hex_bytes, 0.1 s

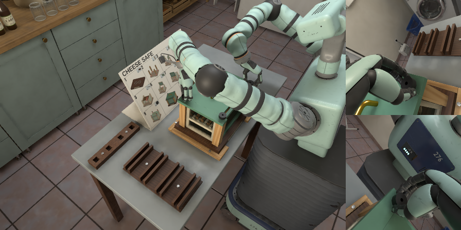R 320 708 790, 1 100 0, 88 -1 -47, 19, tips 11 24 104, 20 54 105, 7 56 105. L 46 708 711, 0 100 -1, -32 1 95, 18, tips 15 -25 104, 19 -57 106, 5 -54 105. Base. Camera 917, 0 76 65, 100 0 0

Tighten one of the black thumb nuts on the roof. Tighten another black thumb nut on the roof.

7FC7FF80580A7F8A16F498008008008008008008008008007FD7FA7FE80A7FBA13F63800800800800800800800800800800800800
